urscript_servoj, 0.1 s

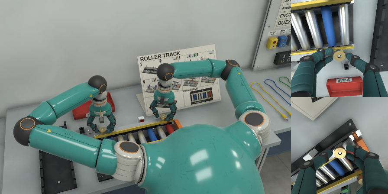R joints 113 43 -64 112 99 -98 -143, 398 -13 110, 0 0 -100, -53 -85 0, 33, tips 0 -26 146, 12 25 147, -12 25 147. L joints 101 91 -61 128 -75 92 144, 394 263 110, 1 0 -100, 16 99 0, 33, tips 0 26 145, 12 -25 147, -12 -25 147. Torso joints 406. Base. Camera -526 367 1003, 75 -24 -62, -30 -95 0
servoj([1.9721, 0.7551, -1.1204, 1.9556, 1.7294, -1.7089, -2.5015]) # right
rq_move(187) # right
set_thumb([0.000, -0.026, 0.146]) # right
set_index([0.012, 0.025, 0.147]) # right
set_middle([-0.012, 0.025, 0.147]) # right
servoj([1.7685, 1.5848, -1.0725, 2.2344, -1.3018, 1.5987, 2.5067]) # left
rq_move(188) # left
set_thumb([0.000, 0.026, 0.145]) # left
set_index([0.012, -0.025, 0.147]) # left
set_middle([-0.012, -0.025, 0.147]) # left
set_torso([0.406])
set_base([0.000, 0.000, 0.0000])

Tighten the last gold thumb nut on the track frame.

servoj([1.9509, 0.7444, -1.0923, 1.9548, 1.7172, -1.7337, -2.8725]) # right
rq_move(207) # right
set_thumb([0.000, -0.019, 0.144]) # right
set_index([0.012, 0.020, 0.146]) # right
set_middle([-0.012, 0.019, 0.145]) # right
servoj([1.7722, 1.5836, -1.0785, 2.2355, -1.3041, 1.5994, 2.8838]) # left
rq_move(202) # left
set_thumb([0.000, 0.021, 0.144]) # left
set_index([0.012, -0.020, 0.146]) # left
set_middle([-0.012, -0.020, 0.146]) # left
set_base([0.000, 0.000, 0.0001])
